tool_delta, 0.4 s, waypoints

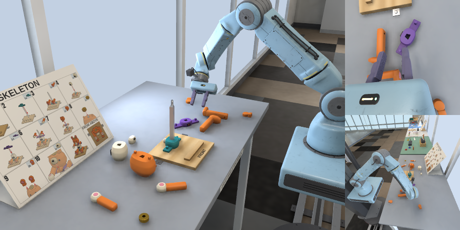R 84 520 1174, -28 67 -68, -93 -1 37, 36. Camera 599, 0 44 90, 100 0 0

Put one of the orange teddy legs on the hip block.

R402480437502514493500
